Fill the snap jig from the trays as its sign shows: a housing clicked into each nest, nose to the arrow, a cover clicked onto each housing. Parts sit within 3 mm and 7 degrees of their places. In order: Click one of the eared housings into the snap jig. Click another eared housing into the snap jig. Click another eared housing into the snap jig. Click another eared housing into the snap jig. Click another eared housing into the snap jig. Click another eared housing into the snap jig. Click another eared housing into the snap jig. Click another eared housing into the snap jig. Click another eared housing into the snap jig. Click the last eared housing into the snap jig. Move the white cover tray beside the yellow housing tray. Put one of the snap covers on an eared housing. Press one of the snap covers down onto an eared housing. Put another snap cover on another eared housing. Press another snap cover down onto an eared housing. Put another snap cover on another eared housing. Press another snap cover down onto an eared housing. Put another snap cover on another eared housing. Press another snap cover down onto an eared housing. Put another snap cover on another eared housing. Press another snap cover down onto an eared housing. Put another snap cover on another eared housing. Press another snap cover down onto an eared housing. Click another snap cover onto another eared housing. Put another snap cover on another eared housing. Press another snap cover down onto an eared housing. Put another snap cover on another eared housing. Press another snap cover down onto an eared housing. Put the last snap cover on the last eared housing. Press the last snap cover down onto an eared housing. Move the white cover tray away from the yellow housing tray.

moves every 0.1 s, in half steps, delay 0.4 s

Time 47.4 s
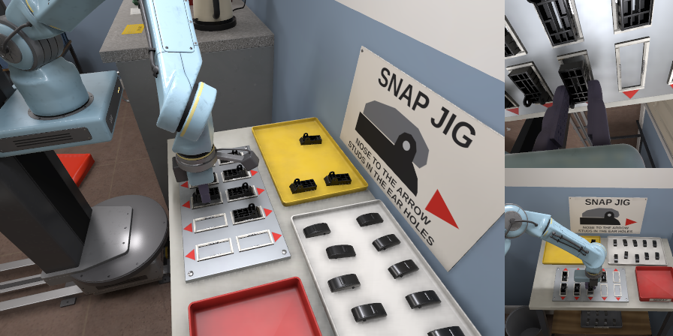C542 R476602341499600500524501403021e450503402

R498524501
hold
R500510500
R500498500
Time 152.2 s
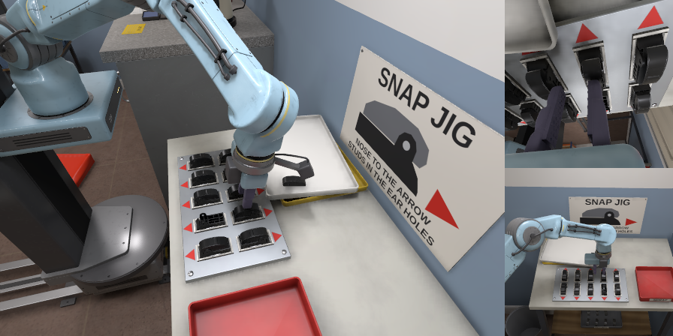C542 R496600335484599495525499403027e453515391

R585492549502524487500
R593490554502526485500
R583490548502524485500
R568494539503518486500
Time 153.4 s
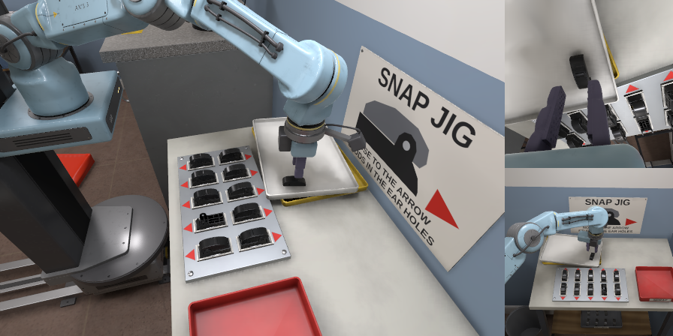C542 R522595350498600500500500400027e457524395

R500536500
R500532500
R500526500
R500518500500500500473
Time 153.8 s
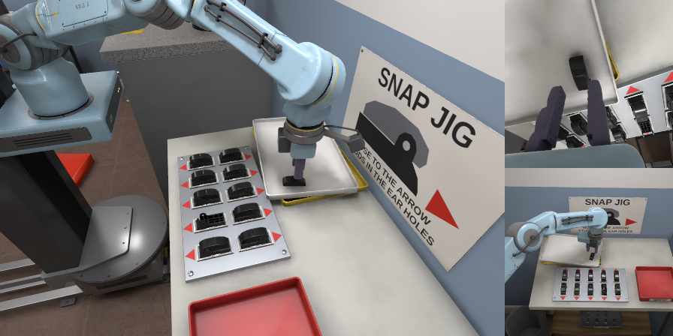C542 R521597350499600500500500400027e457524396

R499508503
R500502504
hold
hold
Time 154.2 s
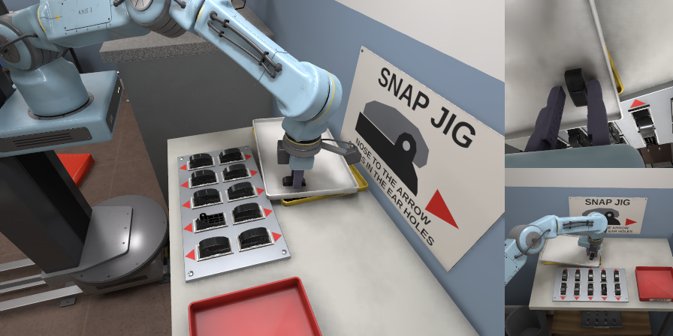C542 R521603350499600500500500400027e458528395

hold
hold
hold
R491480496
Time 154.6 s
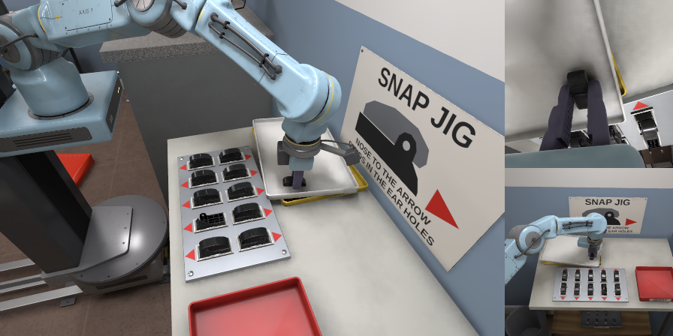C542 R522604351499600500500500400016e458528396

R480464491503498501500
R458464476507492500500
R436480464511488503500
R420488457514488503500
R418496456514486503500
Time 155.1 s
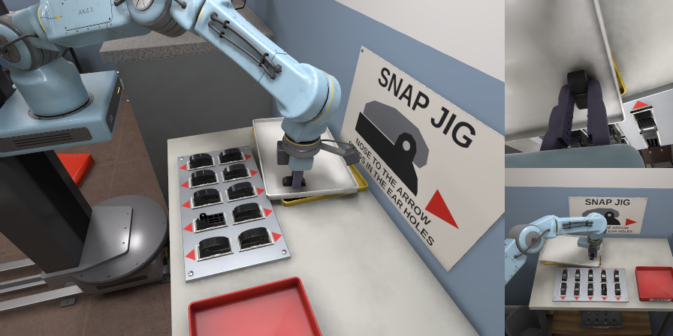C542 R521603351499600500500500400015e458526396

R419500455513486502500
R418500456513486502500
R417500454513486502500
R420504457513486502500
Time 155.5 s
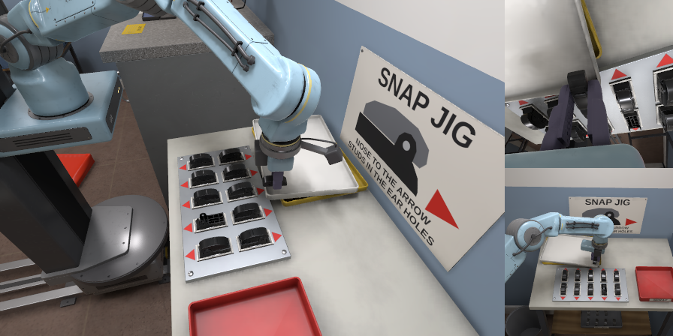C542 R508597344497600507507507401015e453516391

R437512465512490500500
R455516476508492502500
R477512488
R493504497
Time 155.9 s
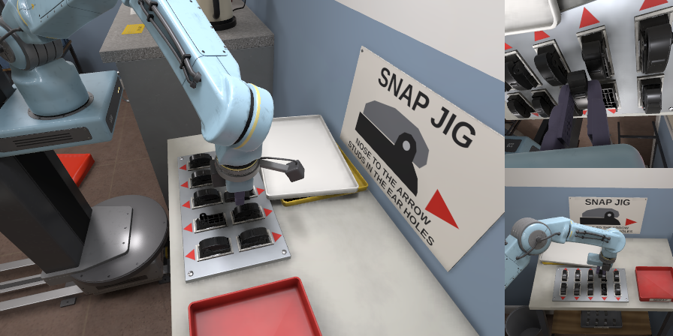C542 R491597334495599516518517403015e446510382

hold
hold
R500508500
R499514498
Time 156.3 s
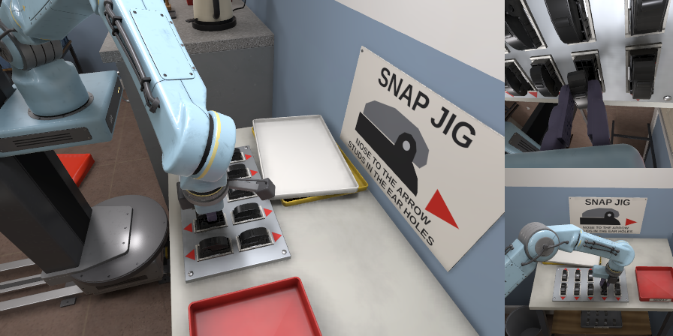C542 R480600328493597522524523406015e442510375

R501512495
R502504492497500499500
R501504495486500497500
R500506496474500492500
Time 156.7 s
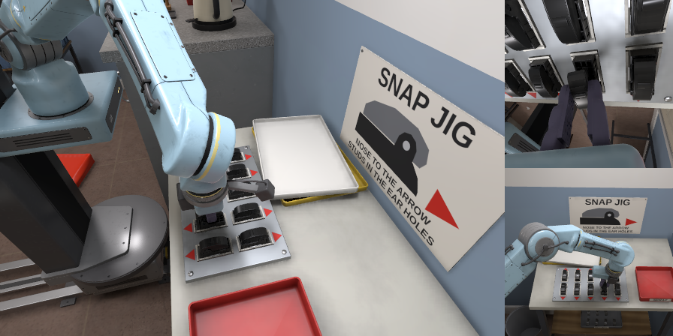C542 R480601328493597522524523406015e442510375

R501508497469500495500e505468539
R499506498471500499500e509476539
R499504498483500499500
hold
